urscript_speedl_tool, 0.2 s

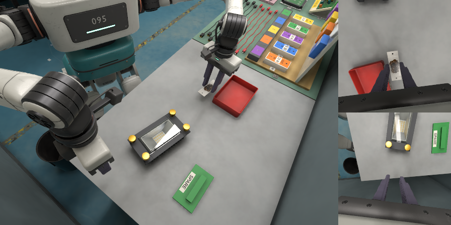R -136 475 155, 0 100 0, 64 0 -77, 32. L 202 561 501, -1 100 0, -70 -1 71, 33. Base. Camera 613, 6 84 55, 100 -7 0

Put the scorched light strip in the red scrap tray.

speedl(in_tool([0.000, 0.000, 0.000, 0.00, 0.00, 0.00]), a=5) # right
rq_move(191) # right
speedl(in_tool([-0.149, -0.186, -0.018, 0.00, -0.01, -0.24]), a=5) # left
rq_move(201) # left
set_base([0.000, 0.000, 0.00])
